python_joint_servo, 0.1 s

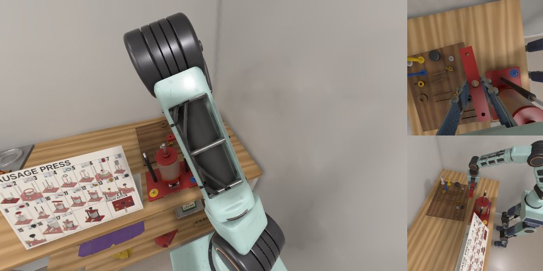R joints -22 33 -27 95 9 54 79, 553 -11 188, 2 -12 -99, -100 -10 -1, 33. Torso joints 430. Base. Camera -3 105 710, 67 -25 -70, -36 -93 0
arm.servo_j([-0.392, 0.570, -0.470, 1.653, 0.151, 0.949, 1.376])
arm.gripper.move(0.033)
torso.move(0.430)
base.move(0.000, 0.000, 0.000)

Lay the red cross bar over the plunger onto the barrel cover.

arm.servo_j([-0.518, 0.465, -0.514, 1.703, 0.083, 1.018, 1.512])
arm.gripper.move(0.023)
